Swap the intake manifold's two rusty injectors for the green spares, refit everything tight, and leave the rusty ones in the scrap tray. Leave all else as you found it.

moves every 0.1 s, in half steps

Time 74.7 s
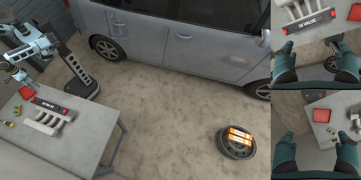C562 R193691400500600500578500437111t519434631i519566631m481566631r481434631e183654474 L301691368500600500422500563112t519566631i519434631m481434631r481566631e344654429

R500500504 L500498504
R500494504 L500494504
R500480504e502484497 L501480503e499482497
R501462503e502466497 L501462503e499464497
R501444503e502450497 L501444503e499448497
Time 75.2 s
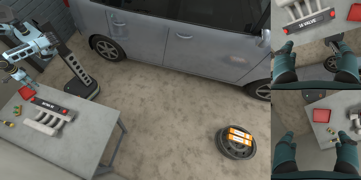C562 R193688400500600500578500437111t519434631i519566631m481566631r481434631e183652474 L301688368500600500422500563112t519566631i519434631m481434631r481566631e344652429

R500434504e505446496 L500434504e497442498
R500434504e505446496 L500434504e497442498
R500440504e504446498 L500438504e497444498
R500448504e501448498 L498446503e499446497
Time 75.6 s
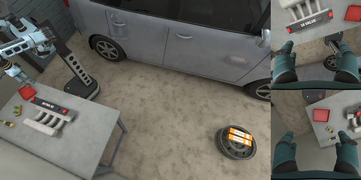C562 R193677400500600500578500437111t519434631i519566631m481566631r481434631e183642473 L301678368500600500422500563112t519566631i519434631m481434631r481566631e344642429

R500460504e496450500 L499460502e503450499
Re496468500
L500490504
hold
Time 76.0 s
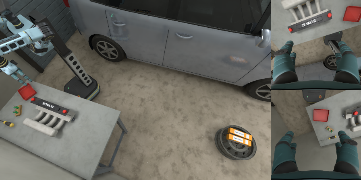C562 R193672400500600500578500437111t519434631i519566631m481566631r481434631e182636474 L301673368500600500422500563112t519566631i519434631m481434631r481566631e344636429

hold
R501498503 B500501500
B501505503
B502512507
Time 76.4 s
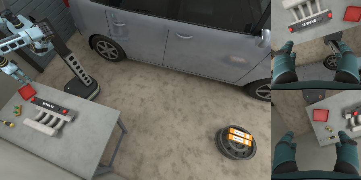C562 R194672399500600500578500438111t519434631i519566631m481566631r481434631e183636473 L302672368500600500422500562112t519566631i519434631m481434631r481566631e345636429

B503521511
B504529514
B504535518
B505541521
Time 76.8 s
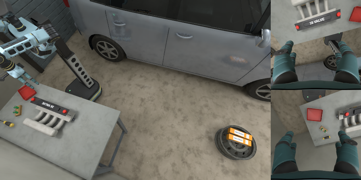C562 R208672386500600500581500442111t519434631i519566631m481566631r481434631e193636461 L318673360500600500419500558112t519566631i519434631m481434631r481566631e356636424

B506547524
L502498504 B506551527
B506554529
B507557530
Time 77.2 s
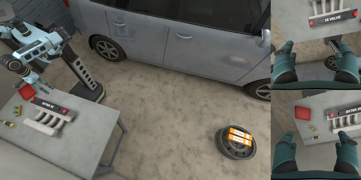C562 R234672366500600500586500448111t519434631i519566631m481566631r481434631e211636440 L346673349500600500414500551112t519566631i519434631m481434631r481566631e377636417

B507559530
B507559530
B507558530
B507556529
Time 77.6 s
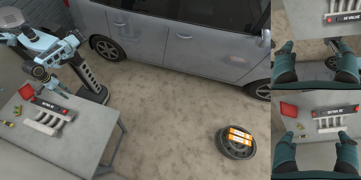C562 R265672346500600500590500456111t519434631i519566631m481566631r481434631e235636418 L378673340500600500410500543112t519566631i519434631m481434631r481566631e402636410

B506553528
B506549526
B505544523
B505539520
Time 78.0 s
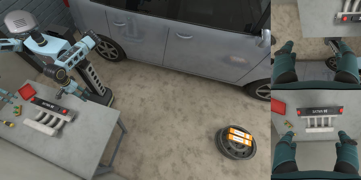C562 R291672332500600500593500463111t519434631i519566631m481566631r481434631e257636401 L404673334500600500407499536112t519566631i519434631m481434631r481566631e424636406

B504532517
B504525513
B503518509
B501510505
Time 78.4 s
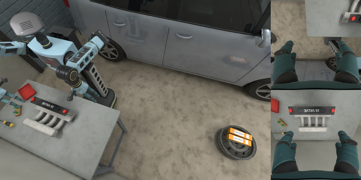C562 R304672326500600500594500467111t519434631i519566631m481566631r481434631e268635393 L417673332500600500406499533112t519566631i519434631m481434631r481566631e436636404

hold
hold
hold
hold
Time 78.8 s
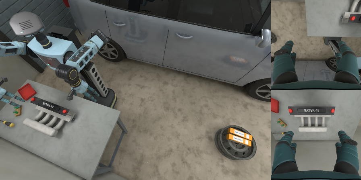C562 R304672326500600500594500467111t519434631i519566631m481566631r481434631e269636392 L416672333500600500406500533112t519566631i519434631m481434631r481566631e437636404

hold
hold
hold
hold
